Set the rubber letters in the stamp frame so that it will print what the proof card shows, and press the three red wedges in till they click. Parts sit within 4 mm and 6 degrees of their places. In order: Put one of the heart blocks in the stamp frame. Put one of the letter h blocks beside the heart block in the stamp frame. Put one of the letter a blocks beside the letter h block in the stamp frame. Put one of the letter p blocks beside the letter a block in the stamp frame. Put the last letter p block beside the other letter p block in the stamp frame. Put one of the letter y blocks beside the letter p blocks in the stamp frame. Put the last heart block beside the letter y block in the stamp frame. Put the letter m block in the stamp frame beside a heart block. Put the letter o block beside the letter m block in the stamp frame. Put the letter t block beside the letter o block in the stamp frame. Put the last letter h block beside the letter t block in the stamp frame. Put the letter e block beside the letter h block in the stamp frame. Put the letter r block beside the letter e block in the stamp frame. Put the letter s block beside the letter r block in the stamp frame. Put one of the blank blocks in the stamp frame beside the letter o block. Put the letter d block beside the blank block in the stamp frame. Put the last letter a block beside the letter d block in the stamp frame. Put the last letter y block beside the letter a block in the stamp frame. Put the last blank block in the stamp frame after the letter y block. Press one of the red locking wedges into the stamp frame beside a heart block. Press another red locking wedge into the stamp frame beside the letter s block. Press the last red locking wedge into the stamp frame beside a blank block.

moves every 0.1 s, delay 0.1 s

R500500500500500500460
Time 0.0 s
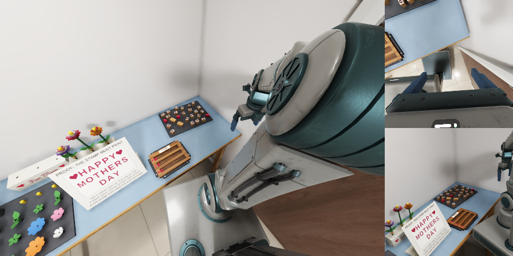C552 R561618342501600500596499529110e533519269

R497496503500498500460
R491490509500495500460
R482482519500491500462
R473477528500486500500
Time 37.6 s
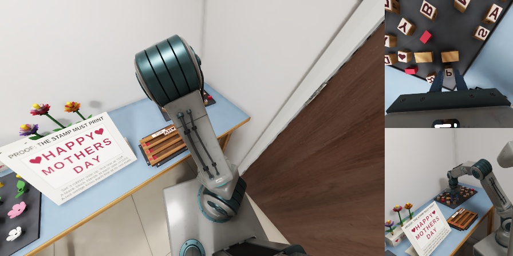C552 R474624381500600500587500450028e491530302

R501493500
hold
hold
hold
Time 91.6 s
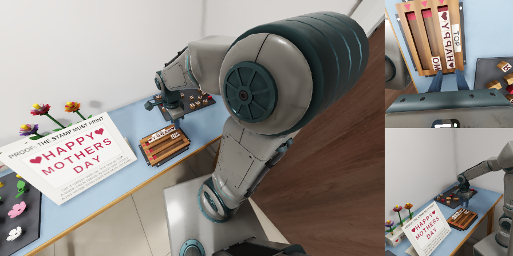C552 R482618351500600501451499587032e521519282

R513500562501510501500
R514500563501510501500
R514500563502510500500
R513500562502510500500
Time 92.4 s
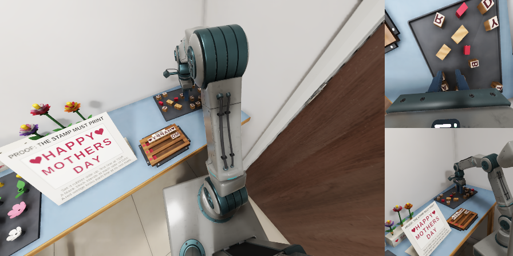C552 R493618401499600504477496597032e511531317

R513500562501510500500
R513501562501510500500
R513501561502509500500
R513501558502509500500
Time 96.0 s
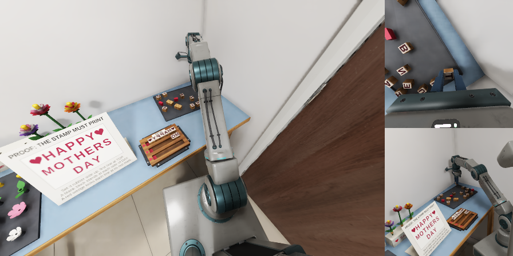C552 R501617438500600507497493600023e510555346

R489496456500494500500
R486498445499492500500
R484499439499491499500
R484500436499490500500
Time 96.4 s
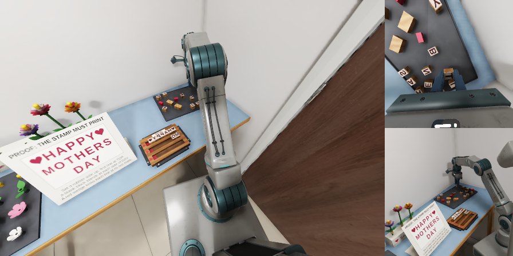C552 R496616418499600507486493599023e510539329

R483500435499490500500
R484500435498490500500
R484500436498490499500
R484499436499490499500
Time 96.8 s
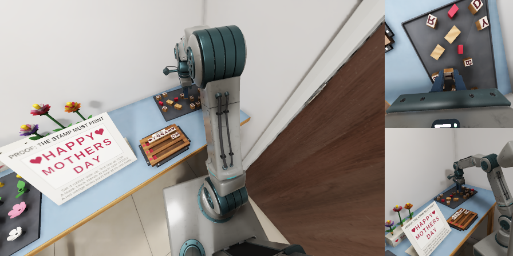C552 R489616391498600506472494596023e512527309

R484499436499490500500
R484500435499490500500
R484500436499490500500
R484500436499490500500
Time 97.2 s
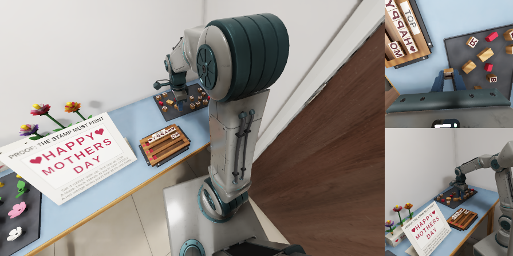C552 R483616366498600505459494591023e518521290

R484499437498491499500
R484500438498491499500
R485500441499491500500
R488501451499493500500
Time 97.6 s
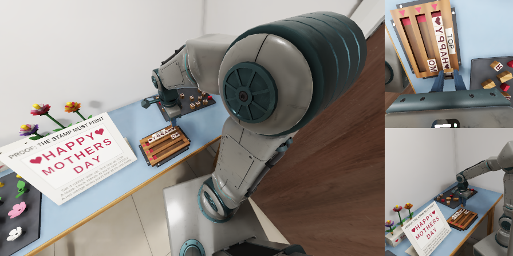C552 R476617341498600504448496585023e525519275

R491503465499495500500
R494509481499497500500
R497513491
R499514497
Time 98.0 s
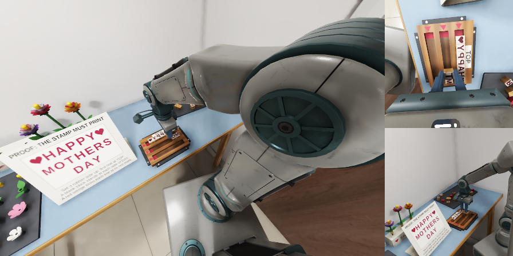C552 R474620331498600503443496582023e527519272

R500512500
R500509500
R500506500
hold
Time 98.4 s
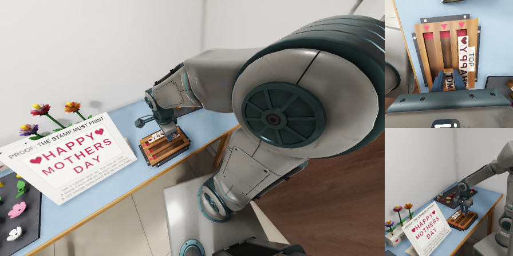C552 R474624330498600503443496582023e525519273

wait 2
R501502501
R501505501
R501508501
R500509501
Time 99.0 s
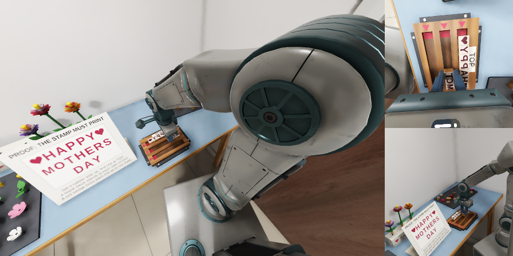C552 R474625331498600503443496582023e525519274

R501508501
R502506501
hold
hold
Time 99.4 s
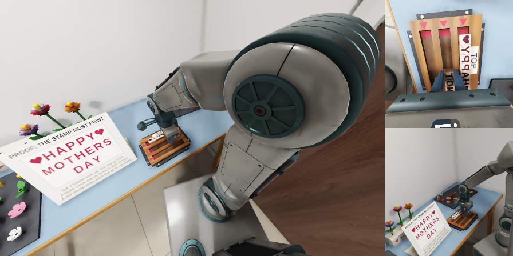C552 R474628331497600503443496582023e524519276

hold
R500500500
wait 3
R500500500500500500510
R500500500500500500509
hold
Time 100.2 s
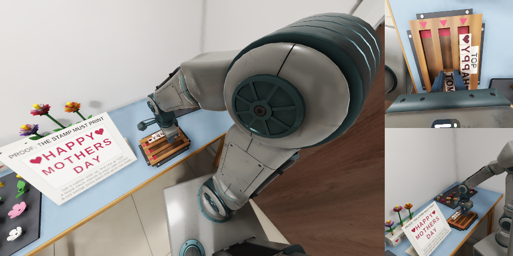C552 R474628331498600503443496582033e524519275

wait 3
R500494500
R501488501
R505480506500505500500
R510478514499511500500
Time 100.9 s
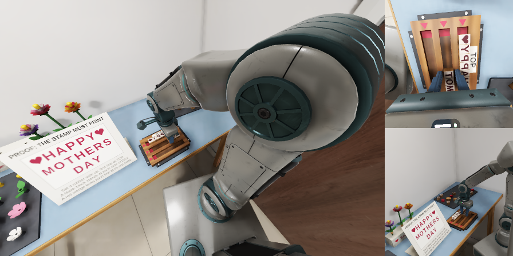C552 R474625331498600503444496582032e525519273

R517482526499520500500
R523489535499527499500
R530496544499535499500
R533499549499539500500
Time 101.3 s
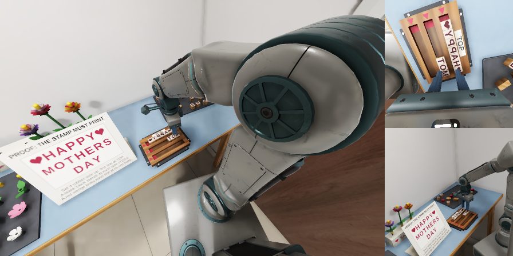C552 R482618342499600503471497596032e525519277

R535500552500540500500
R534500551500540500500
R534500551499541500500
R535500551499541500500
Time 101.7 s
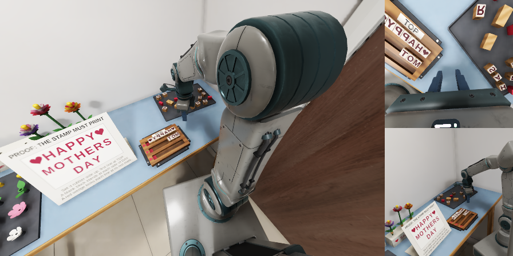C552 R496618363500600502527498596032e521520289

R535500552500541500500
R534501551500540500500
R533501550500539500500
R532501547499537500500
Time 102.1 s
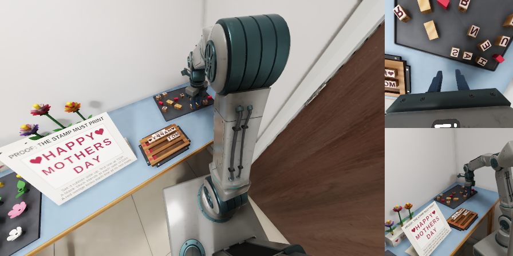C552 R510618383500600500575500566032e518525305

R526503539500531500500
R519507529500522500500
R511509516501513500500
R505509507501506500500
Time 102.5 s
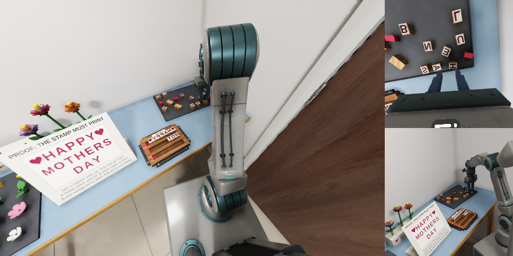C552 R519620398500600499595500532032e517530316

R501507502
R500504501500500500500
hold
R500500500
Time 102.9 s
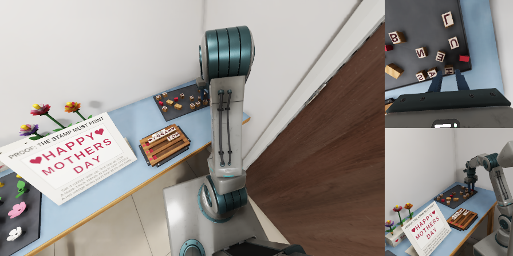C552 R520622399500600500596500529032e517530317

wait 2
R500505500500499500500
R500510500500498500500
R500513501500498500500
R500512500
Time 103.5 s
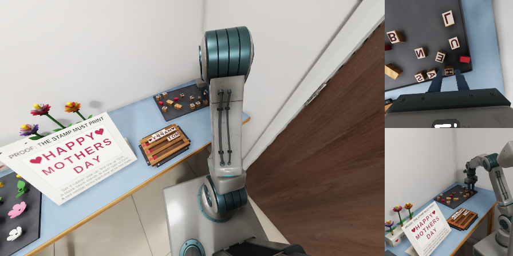C552 R520625399500600500595500531032e517531319

R500510500
R500507500
hold
R500501500
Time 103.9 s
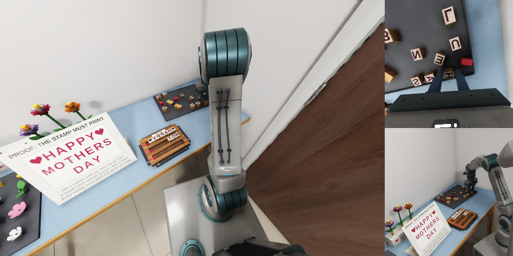C552 R520629399500600500595500532032e517532320

R500500500500500500468
hold
hold
hold
